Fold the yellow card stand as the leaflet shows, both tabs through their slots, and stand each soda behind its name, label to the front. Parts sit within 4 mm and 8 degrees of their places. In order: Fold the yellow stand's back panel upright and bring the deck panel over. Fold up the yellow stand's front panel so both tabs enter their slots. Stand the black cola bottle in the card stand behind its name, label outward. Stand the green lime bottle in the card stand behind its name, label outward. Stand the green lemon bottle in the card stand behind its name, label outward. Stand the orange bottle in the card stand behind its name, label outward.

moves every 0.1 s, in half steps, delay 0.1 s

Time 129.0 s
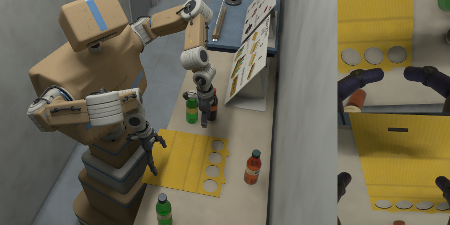C546 R476764441530595491526501597116t500434646i500566647e444661409 L525749470507600499525500597024t500520630i500480630e515657524

L546592457
L536580466
L519550482
hold
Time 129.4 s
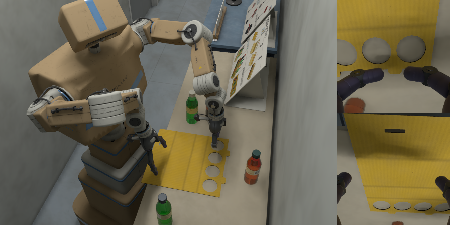C546 R476765441530595491526501597116t500434646i500566647e446662410 L534768462507600499526499597024t500520630i500480630e515673512

L500500500
hold
hold
hold
hold
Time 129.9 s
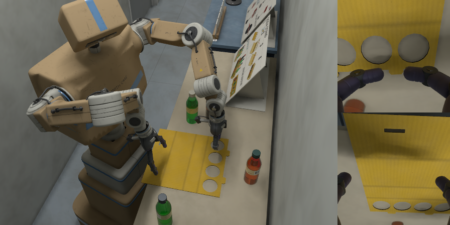C546 R476765442530595491526500597116t500434646i500566647e446662410 L535769461508600498526500597024t500520630i500480630e515675511

R497530501 L497530503501498503500e504540491
R497562501 L497562503502498505500e510566487
R498562499500498500500 L498566504
R497546501 L497550503501500503500
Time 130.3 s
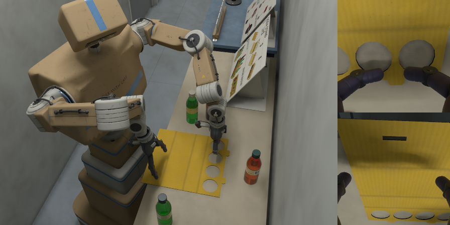C546 R476772442530595492526501597116t500434646i500566647e449668410 L535776461505600499525500597024t500520630i500480630e516682510

R495536502 L495538502
R497526501 L497526503
R497512501 L498514504e502524496
R497506501e502506501
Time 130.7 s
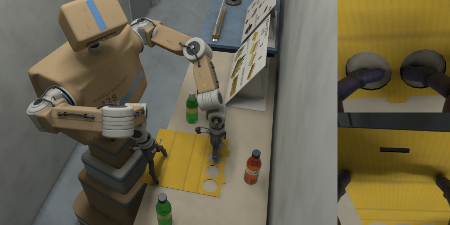C546 R476780441531595492525500597117t500433646i500566646e451675410 L535785462504600499525500597023t500520629i500480630e516689509

Re501500503 Lt500501501
hold
Li500499502
Ri500500501 Lt500496502i500503502
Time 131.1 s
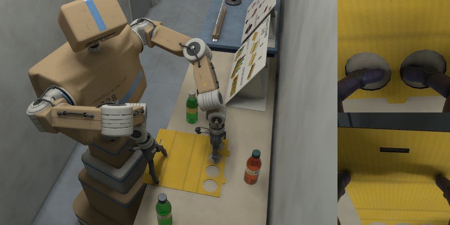C546 R476780442531595492525500597117t500433646i500566646e451675410 L535785462504600499525500597023t500520629i500480629e516690509

Rt500501500 Lt500496501
R497508501 Li500504501
Lt500498501i500504501
Lt500498501i500504501
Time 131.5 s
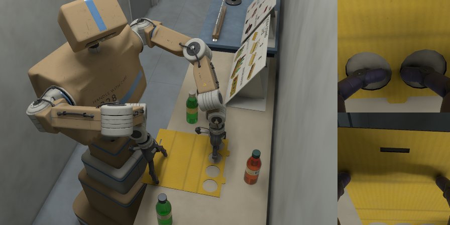C546 R476780441531595492525500597117t500433646i500566647e451675410 L535785461504600499525500597016t500516629i500484629e516690509

Lt500498501i500504501
Lt500498501i500504501
Lt500497501i500504501
Rt500502501 Lt500502501i500504501
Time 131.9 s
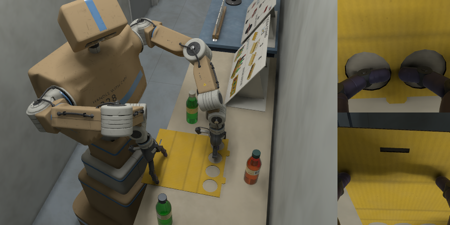C546 R476780441531595492525500597117t500433646i500566647e451675410 L535785462504600499525500597009t500514629i500489629e516690509

L497504501i500504501
Lt500499500i500502499
Lt500491496i500510494
R497508501 Lt500486492i500517488
Lt500484491i500521485
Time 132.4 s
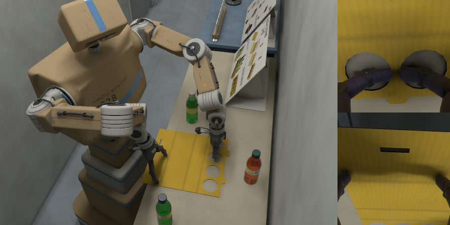C546 R476780441531595492525500597117t500433646i500566647e451674410 L535785462504600499525500597006t500514629i500491629e516690509

Rt500502501
Li500522485
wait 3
Rt500503500
hold
hold
L497496501499500497500
L497488503498500495500
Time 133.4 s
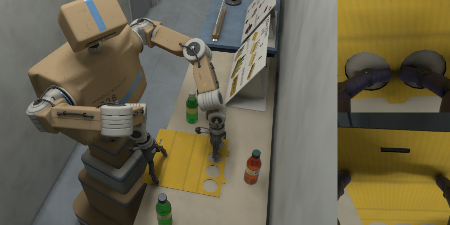C546 R476780441531595492525500597117t500433646i500567647e451675410 L535785462504600499525500597006t500513629i500491629e516690509

Rt500502501 L497480503496500489500
L495476502496500485500t500488492i500518487
Ri500499500 L492470503496500480500t500491494i500513491
Rt500503501 L492464503494500475500t500493496i500511493
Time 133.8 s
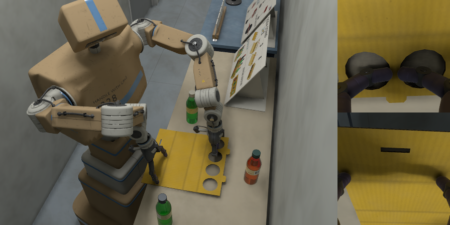C546 R476780441531595492525500597117t500433646i500567647e451674410 L535782462512599497525500597006t500513630i500491630e518687511

L489458504494500471500t500492495i500512492
Rt500503502 L485454504493500468500t500491494i500514490
L482450505490500465500t500492495i500512492
Ri500498501 L478450505489500462500t500491494i500514490
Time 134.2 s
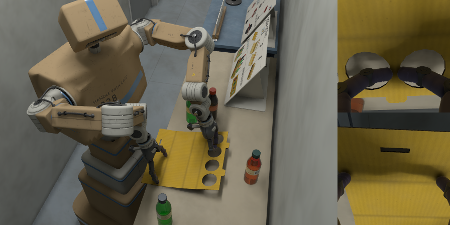C546 R476780441531595492525500597117t500433646i500566646e451674411 L533774462532594492525500597006t500513630i500491630e517680513

L475448506492500461500t500489493i500516489e459464465
L473450505493500464500t500488492i500519487e441456455
L475458506494500471500t500486490i500521484e446470460
Rt500503500 L480470504495500478500t500485489i500523482e466490473
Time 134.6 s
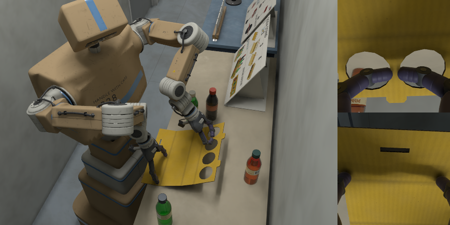C546 R476780442531595492525501597117t500433647i500566646e451674411 L530763463557581485525500597005t500513630i500491630e509672507

L493490501498500495500e494506493
L504510500503500512500
L517530497508500530500
Ri500498502 L524546496511500543500
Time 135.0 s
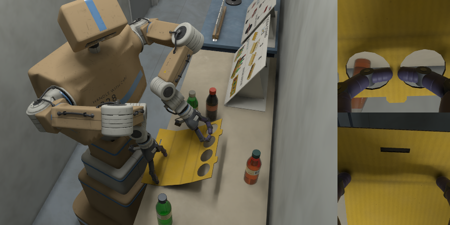C546 R476780441531595492525500597117t500433646i500567646e451674411 L529761463561577484525500597005t500513630i500491631e507671505

L522554495513500548500
L518550495512500545500
L512542497507500536500
Ri500497501 L508532497505502527500
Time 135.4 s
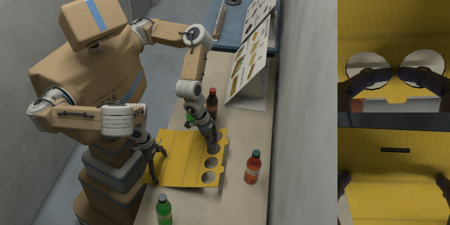C546 R476780441531595492524500597117t500433646i500567647e451674410 L533773462532594493524499597005t500513630i500491630e517678512

L503516499502502514500
L500502500500500504500
hold
Ri500497500
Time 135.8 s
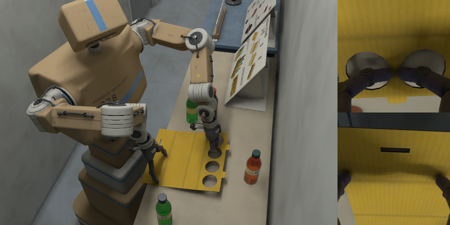C546 R476780441531595492525500597117t500433646i500566647e451674410 L534777462520598495525500597005t500513630i500491631e518682513

Rt500503501 Lt500488492i500518487
L497498501t500496497i500507496
L497500501t500501500i500499500
Lt500503500i500497500
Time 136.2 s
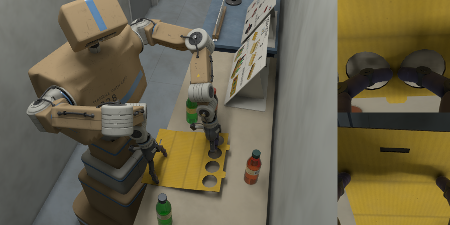C546 R476780442531595492525500597117t500433646i500566646e451674411 L534777462520598495525500597005t500513630i500491631e518682513

Lt500505500i500494500
Lt500507500i500490500
Ri500497502 Lt500504500
hold
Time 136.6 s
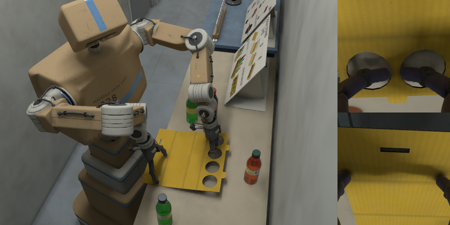C546 R476780442531595492525500597117t500433646i500566646e451674411 L534778462520598495525500597016t500518630i500486630e518683513

hold
Rt500504501
hold
Ri500496501
L502494501
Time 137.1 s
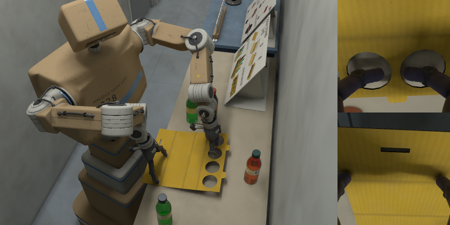C546 R476780441531595492525500597117t500433646i500567647e451674410 L534778462520598495525500597023t500520630i500481630e518683513

L512472499
L525450494498500504500
Rt500504502 L548456487497500507500
L567478485497500507500
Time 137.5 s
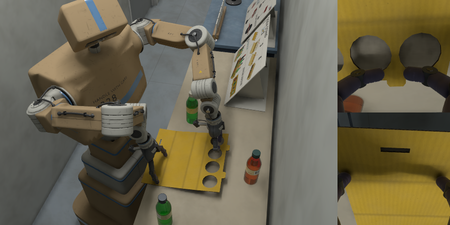C546 R476780441531595492525500597117t500433646i500567646e451674410 L538771461518598494525501597023t500520630i500481630e518680513

L564504486497500507500
Rt500504501 L552516487496500505500
L528512493
L508502497
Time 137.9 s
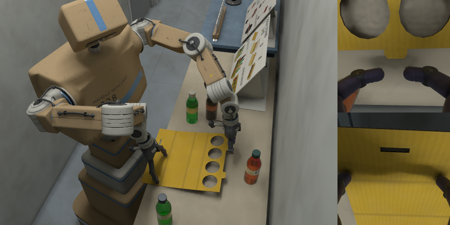C546 R476780442531595492525500597117t500433647i500566646e451674411 L551773457513599492525505597023t500520630i500481630e516685509

L499498502
hold
Ri500495502 L498500504t500494500i500505500
L499512502
L499526502i500505500
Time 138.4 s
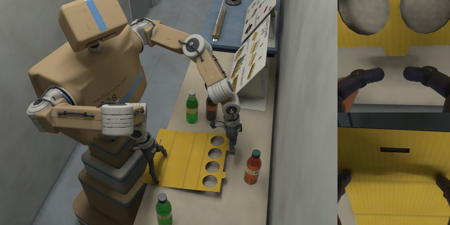C546 R476780441531595492525500597117t500433646i500566646e451674411 L551773457513599492525505597021t500519630i500482630e516686509

Rt500504500 L499534502t500497500i500505500
L498532504t500498500i500505500
L498518504t500497500i500505500
Lt500497500i500505500
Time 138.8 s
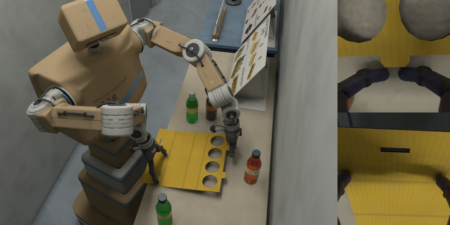C546 R476780441531595492525500597117t500433646i500567647e451674410 L552780457513599492525505597009t500513630i500488631e515691508

Lt500496500i500505500
Lt500496500i500505500
L495498502t500496500i500504500
L485500504t500496500
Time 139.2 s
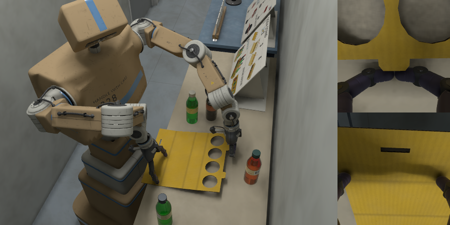C546 R476780441531595492525500597117t500433645i500567647e451674410 L552781457514599492525505597000t500509630i500493631e515691508

L474500508t500498499i500504498
Rt500504502i500494501 L476498509t500498498i500505497
L481492507
L484464506
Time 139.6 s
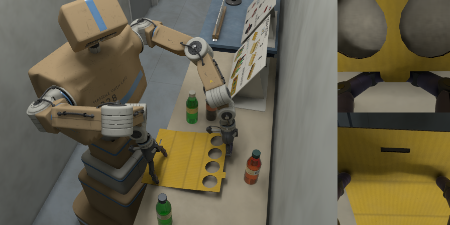C546 R476780441531595492525500597117t500433646i500566647e451674410 L548781458514599491525505597000t500507631i500494631e517690510

L482430505504498502500i500504498
L470402508505500503500t500496497i500507496
L456390510507500503500t500491494i500514491
L438386515507500508500t500487491i500520485
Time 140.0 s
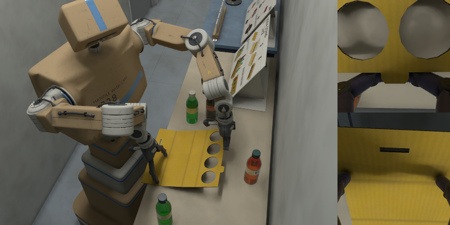C546 R476780442531595492525500597117t500433646i500566646e451674411 L544768459513599493525504597000t500508630i500495631e518681513

Rt500505501 L425390518508500510500t500485489i500522482e473416510
L416404520507500510500t500485489i500523482e468412516
Ri500495502 L406414522505500509500e468422521
L397426527504500511500t500485489e469432523
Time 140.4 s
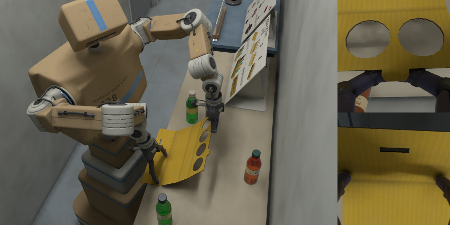C546 R476780442531595492525500597117t500433646i500566646e451674411 L532748462509600497525501597000t500507629i500496630e514662517

L387438529504500511500e471442524
Ri500494502 L383454529504500511500e478460519
L380464530505500509500
L393478527
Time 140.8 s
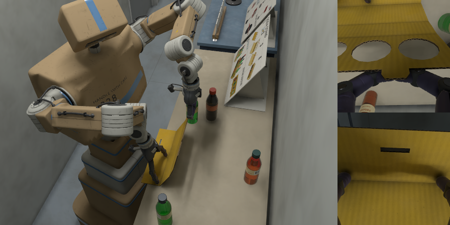C546 R476780441531595492525500597117t500433646i500566646e451674411 L506732469503600499525501597000t500506629i500496630e508649524

L416488520
L488498503
L552504487
Ri500493502 L594514478500500500500
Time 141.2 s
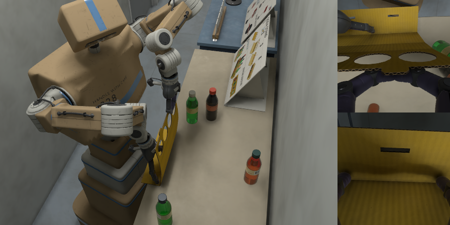C546 R476780441531595492525500597117t500433646i500566646e451675410 L491730473501600500525500597000t500506629i500496630e506647524

L607522474498500495500e510518487
Ri500493503 L607534474497500492500e510524483
L604546475496500489500e512536475
L599560477496500489500e518552471
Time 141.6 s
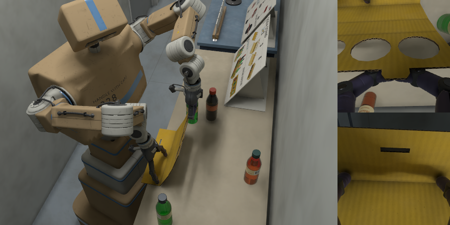C546 R476780442531595492525500597117t500433646i500566646e451674411 L510734468502600500524500597000t500506629i500496630e509652521

Rt500505501i500493502 L593568479496500489500
L576566484498500490500
L559560488498500490500
L532536493
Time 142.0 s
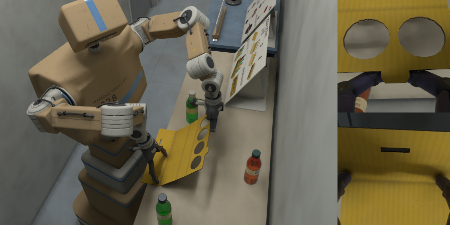C546 R476780441531595492524500597117t500433646i500566647e451674410 L532749463508600498524500597000t500506629i500496630e512663515

hold
Ri500493501
Rt500505502
hold
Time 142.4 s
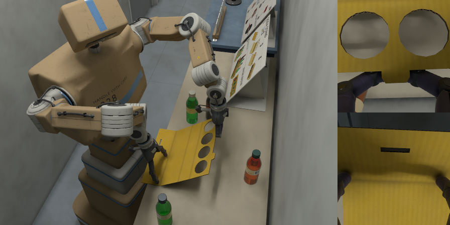C546 R476780442531595492524500597117t500433646i500566647e451674410 L536753461510599498524500597000t500506629i500496630e513666513

Lt500487490i500520484
L500498500t500491493i500515489
Lt500495496i500509493
Ri500493502 Lt500500498i500503497
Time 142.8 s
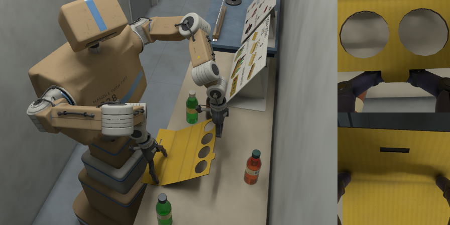C546 R476780442531595492525500597117t500433646i500566646e451674411 L537753461511599498524500597000t500507629i500496630e513666513

Lt500501499i500499499
Lt500501499
Rt500506501
R498506499 L500500500
R498500499 L504506500t500497498i500505497
R498490499 L512518499499500497500t500491494i500513490
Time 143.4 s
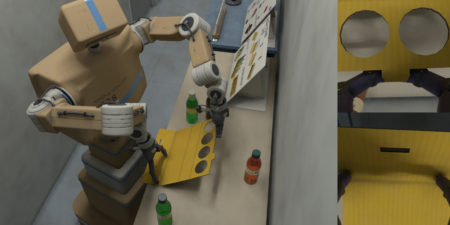C546 R476780442531595492525500597117t500434646i500566646e451674411 L537754461511599498524500597000t500509629i500495629e513667513

R500476500501500503500i500493502 L521536497497500497500t500490493i500516488
R507462499t500498499i500499500 L527550495495500496500t500494497i500509494
R521454497501498503500t500495499i500504499 L529560496495500496500t500499500i500503499
R540460490i500506499 L524566496495500497500t500502501i500498501
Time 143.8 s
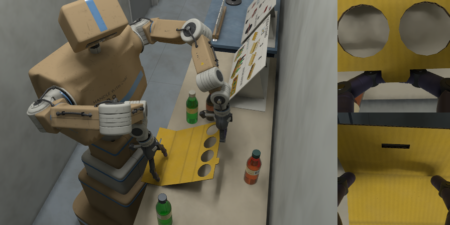C546 R477776441530595492525500597105t500438647i500560648e449671410 L542761460513599496524501597000t500507627i500496628e514672512

R560474486500500500500i500505499 L520568496494500499500t500502501i500498501e517568497
R571492484499500497500 L517568497494500499500e513568495
R574508483498500495500 L513566500494500499500t500498499i500504498e508562497
R555524486499500493500 L506544501t500491494i500513491
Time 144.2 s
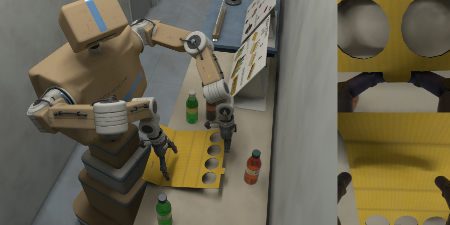C546 R490771438529595493524500597115t500434646i500565647e448669408 L547777459513599493524504597000t500510629i500494629e517685511

R529540494499500493500 L499520502t500486490i500520484
R507542499 Lt500490493i500515489
R499536502500500496500 Lt500495497i500509494
R497522501 Lt500499499i500503498
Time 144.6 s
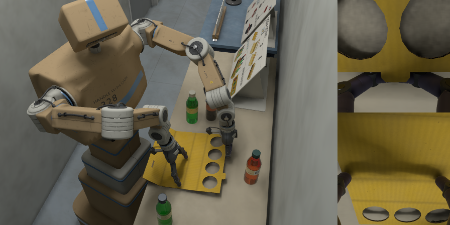C546 R498778436532594492524500597116t500434646i500566647e451676409 L548783458513599491524506597000t500507627i500496628e518690511

R497512501 Lt500495497i500509494
Lt500495498i500508496
R496508500 Lt500494498
Li500509496
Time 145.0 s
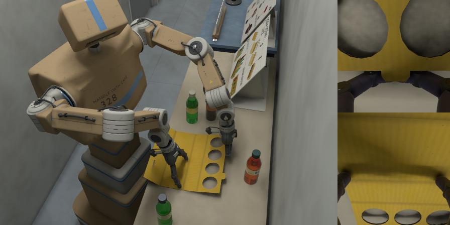C546 R498780436534594492524500597117t500433646i500566647e451678409 L548783458513599491524506597000t500508628i500496628e518690511

Lt500494497
Lt500493497i500510495
Li500510494
hold
Li500511494
Lt500493496
Lt500492496
hold
Rt500501500 L495490502
L487464505497498501500
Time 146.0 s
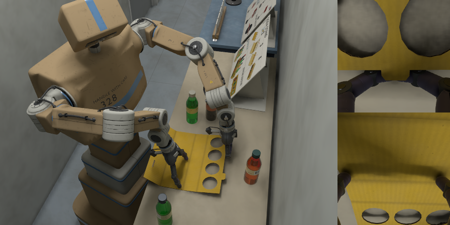C546 R498780436534594492524500597117t500433646i500566647e451678409 L548783459513599491524506597000t500507630i500496630e518690511

L474434508496498505500i500512493
L459416512494500508500
L445412514492502512500
Ri500499500 L433418517491502515500
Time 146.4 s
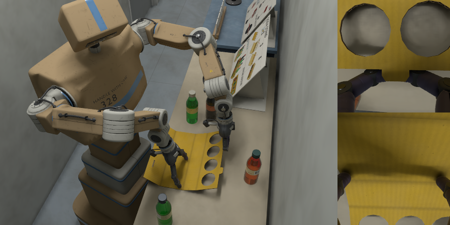C546 R498780436534594492524500597117t500433646i500567646e451678409 L543771460511599488523510597000t500507630i500496630e521681517

L420426520491502515500e513454552
L410442522493502515500e508462544
Rt500501501 L406456522498502514500
Ri500498501 L408470522499502511500
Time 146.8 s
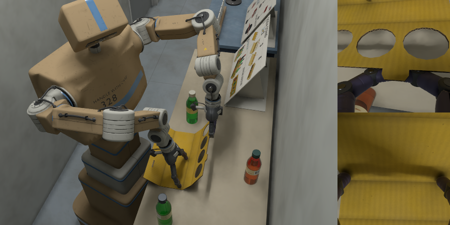C546 R498780436534594492524500597118t500433646i500567646e451678409 L527756464501598481524519595000t500507630i500496631e524671529

L428486517
Rt500502501i500497501 L493500501
L565514484501500498500
L599534476504498491500t500492494i500513491
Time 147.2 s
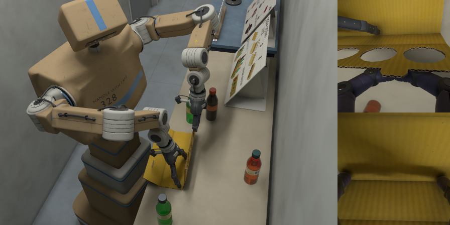C546 R498780436534594491524500597118t500433646i500567646e452678409 L515752467497598480523520595000t500507630i500496630e525669532

L607550474508498484500t500490493i500515489
L592562477510498483500t500489492i500517487e479538435
Ri500496502 L570562482509498485500t500487491i500519486e479540442
L543540489506498487500t500486490i500521484e485526462
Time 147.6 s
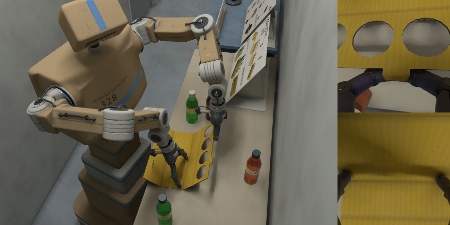C546 R498780436534594491524500597118t500433646i500567646e451678409 L536763462504599486524513596000t500507630i500496630e523676522

Lt500485489i500523482
L502500501
Ri500495501
hold
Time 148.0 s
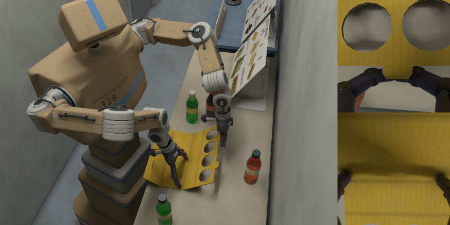C546 R498780436534594492524500597118t500433646i500567647e451678409 L541768460509599488523509597000t500506629i500496630e521679518

Lt500487490i500521484
Rt500503501 L500498500t500491493i500515489
Ri500495502 L500500500t500496496i500509494
Lt500500498i500503497
Ri500494502 L498498499t500502499i500500499
